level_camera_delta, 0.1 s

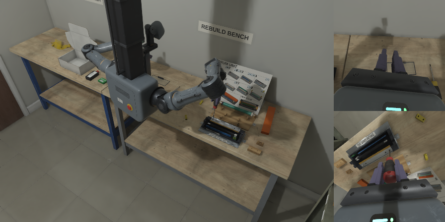R 296 1108 1310, 0 100 0, -61 0 80, 31. L -162 1123 1913, 53 64 56, 72 0 -69, 18. Base. Camera 1316, -1 67 74, 100 2 0

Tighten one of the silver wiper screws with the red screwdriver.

R499498500500500500491 L499500500 B500500500
